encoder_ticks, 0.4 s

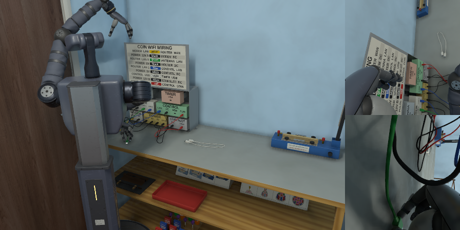R joints 69 -6 -113 44 93 -116 125, 423 -75 774, -70 -4 -71, 6 -100 -1, 6, tips 15 31 124, 16 61 126, 7 44 74, -10 40 66, -21 39 59. L joints 143 -3 -85 43 -46 96 156, 423 -93 1450, 15 16 -97, -13 98 15, 96, tips 15 12 123, 21 -106 124, 4 -106 125, -13 -107 122, -28 -104 102. Torso joints 702. Base. Camera -1350 -373 1599, 94 -1 -35, -2 -100 -3
2830,1981,757,2551,3109,734,3473,6,15,31,124,16,61,126,7,44,74,-10,40,66,-21,39,59,3672,2011,1078,2532,1519,3141,3826,96,15,12,123,21,-106,124,4,-106,125,-13,-107,122,-28,-104,102,702,0,0,2048

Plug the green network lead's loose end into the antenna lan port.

2846,1986,744,2571,3134,736,3483,0,18,53,117,20,38,117,7,44,71,-10,40,63,-21,39,57,3673,2009,1078,2528,1519,3143,3825,96,15,12,123,21,-106,124,4,-106,125,-13,-107,122,-28,-104,102,701,0,0,2048
